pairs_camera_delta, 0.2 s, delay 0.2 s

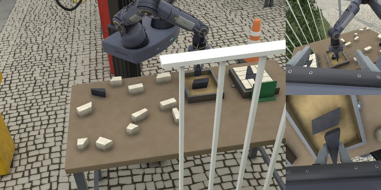R 296 -148 1716, 7 79 61, -98 -6 19, 26. L 313 -588 1736, -12 81 -57, -94 10 34, 110. Base. Camera 1052, -7 -79 -61

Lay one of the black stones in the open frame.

R: position x=+1 y=+7 z=+5 grip=-26 | L: position x=+0 y=+0 z=+0 rotation rx=+0.0 ry=+0.0 rz=+0.0 | base forward=+0 left=+0 turn_left=+0.0
